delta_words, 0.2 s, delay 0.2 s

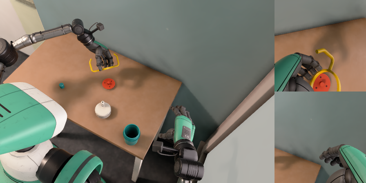R 148 755 328, -29 82 49, 41 -36 84, 91, tips 15 -6 124, 21 100 125, 4 100 125, -12 101 122, -28 100 105. L -103 901 671, 26 61 -75, -48 -59 -65, 71, tips 15 -3 124, 21 -89 125, 4 -90 125, -12 -84 122, -27 -86 109. Base. Camera 1856, 5 86 51, 100 -5 0

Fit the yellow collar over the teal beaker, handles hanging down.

R left 25 down 11 away 37 tipaway 11 ccw 3 tipleft 5 open 1t500500500i500499500m500500500r500500500 L right 42 up 29 near 52 tipnear 17 ccw 5 tipright 3 close 15t500491501i500506500m500502500r500500500 B500500500
